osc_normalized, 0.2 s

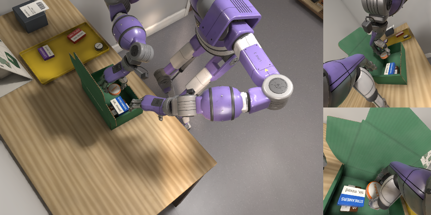R 498 125 118, 0 0 -100, 98 -22 0, 47, tips 15 16 124, 21 78 125, 4 78 125, -13 72 121. L 430 291 153, 11 -13 -99, -65 74 -17, 96, tips 15 13 123, 21 -102 125, 4 -107 125, -13 -107 122. Base. Camera 758 765 1201, -32 -39 -87, -88 45 13

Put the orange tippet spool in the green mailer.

[-0.020, 0.172, -0.114, -0.010, 0.006, 0.026, 0.33, 0.000, 0.000, 0.000, 0.000, 0.000, 0.000, 0.000, 0.000, 0.000, 0.000, 0.000, 0.000, 0.000, 0.000, 0.000, 0.000, 0.000, 0.000, -1.00, 0.000, 0.000, 0.000, 0.000, 0.000, 0.000, 0.000, 0.000, 0.000, 0.000, 0.000, 0.000, 0.000, 0.000, 0.000]
